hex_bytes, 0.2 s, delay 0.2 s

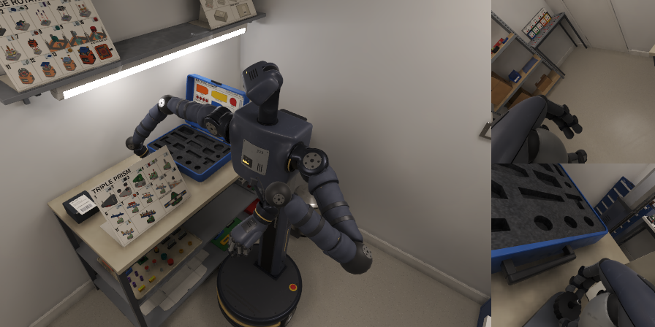R -460 1158 1317, 0 100 0, 100 0 -8, 31, tips 14 23 124, 24 70 125, 6 69 125, -10 40 62, -21 39 56. L 8 807 565, 0 100 0, 86 0 51, 21, tips 15 -29 125, 24 -65 125, 7 -65 125, -10 -41 66, -21 -39 60. Base. Camera 1192, 1 64 77, 100 -2 0

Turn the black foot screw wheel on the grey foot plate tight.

8087FA7FF7E9809CDBD447FC7B981C80283080280582E81080180D7F37F97FD7EE800800800800800800C68800800800800800800800800800800800800800800800800800800
